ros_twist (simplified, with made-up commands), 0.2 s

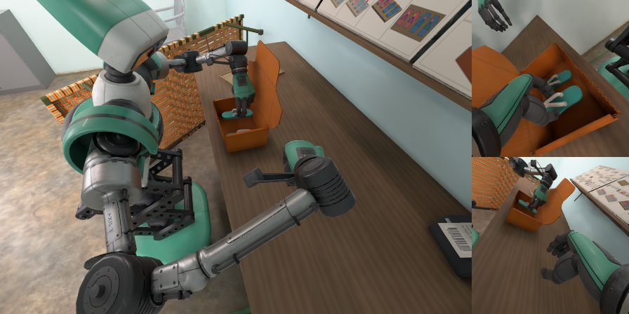R 489 -319 959, 7 25 -97, 27 93 26, 38, tips 15 20 124, 21 73 125, 3 74 125, -12 74 122, -28 76 109. L 450 75 866, -1 5 -100, -2 100 5, 31, tips 14 -23 125, 24 -67 125, 7 -71 126, -10 -42 56, -22 -42 51. Base. Camera 317 -602 1369, 10 65 -75, 98 -20 -4

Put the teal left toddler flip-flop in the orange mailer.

right_twist: {linear: {x: 0.000, y: 0.000, z: 0.000}, angular: {x: 0.00, y: 0.00, z: 0.00}}
right_gripper: {position: 0.038}
right_thumb: {thumb_x: 0.000, thumb_y: 0.000, thumb_z: 0.000}
right_index: {index_x: 0.000, index_y: 0.000, index_z: 0.000}
right_middle: {middle_x: 0.000, middle_y: 0.000, middle_z: 0.000}
right_ring: {ring_x: 0.000, ring_y: 0.000, ring_z: 0.000}
right_little: {little_x: 0.000, little_y: 0.000, little_z: 0.000}
left_twist: {linear: {x: 0.003, y: 0.008, z: -0.101}, angular: {x: 0.00, y: 0.00, z: 0.06}}
left_gripper: {position: 0.016}
left_thumb: {thumb_x: 0.000, thumb_y: 0.000, thumb_z: 0.000}
left_index: {index_x: 0.000, index_y: 0.000, index_z: 0.000}
left_middle: {middle_x: 0.000, middle_y: 0.000, middle_z: 0.000}
left_ring: {ring_x: 0.000, ring_y: 0.000, ring_z: 0.000}
left_little: {little_x: 0.000, little_y: 0.000, little_z: 0.000}
cmd_vel: {linear: {x: 0.000, y: 0.000}, angular: {z: 0.00}}
